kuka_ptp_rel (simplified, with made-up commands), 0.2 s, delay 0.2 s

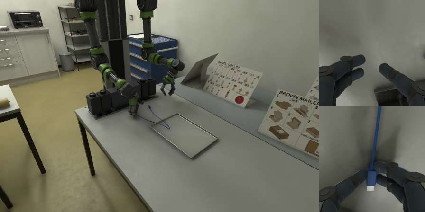R joints -11 7 73 38 -98 66, 441 -81 744, -2 2 -100, 56 -83 -3, 8, tips 0 -14 145, 12 11 146, -12 11 146. L joints 10 -4 98 38 -108 76, 419 216 819, -1 0 -100, -21 -98 0, 22, tips 0 20 145, 12 -19 147, -12 -19 147. Torso joints 689. Base. Camera 1477 -537 1479, -72 46 -51, 53 85 3

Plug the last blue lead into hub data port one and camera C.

R: PTP_REL {A1 2.88, A2 -0.73, A3 1.33, A4 -0.52, A5 0.68, A6 1.30}
R: GRIP(0.0)
L: PTP_REL {A1 -4.93, A2 0.04, A3 -1.69, A4 -0.02, A5 3.71, A6 2.46}
L: GRIP(22.0)
